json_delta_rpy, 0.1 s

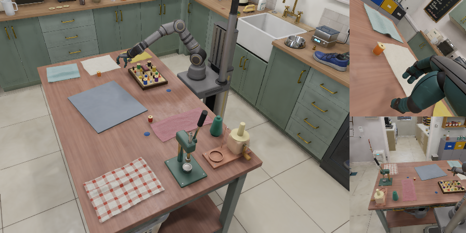R 565 -225 91, 15 -18 -97, 51 -83 23, 41, tips 13 13 105, 20 66 106, 5 66 105. Base. Camera 1108 1440 1084, -39 -65 -65, -87 49 4

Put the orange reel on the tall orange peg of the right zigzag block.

{"arm": {"position": {"x": 20.2, "y": -8.9, "z": -0.2}, "rotation": {"roll": -1.4, "pitch": -0.5, "yaw": 3.5}}}
